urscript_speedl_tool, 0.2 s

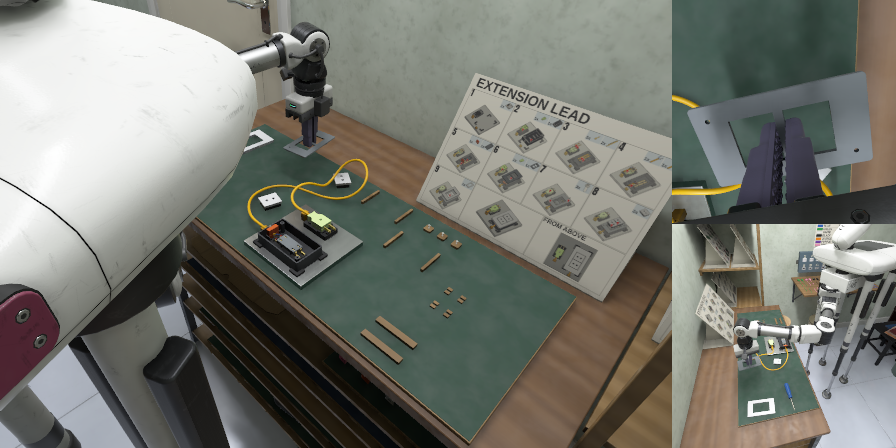R -49 538 927, -1 100 0, 59 1 81, 5. Base. Camera 636, 2 65 76, 100 -2 0

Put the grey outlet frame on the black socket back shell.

speedl(in_tool([-0.054, -0.090, -0.040, 0.00, 0.00, 0.61]), a=5)
rq_move(254)
set_base([0.000, 0.000, 0.00])
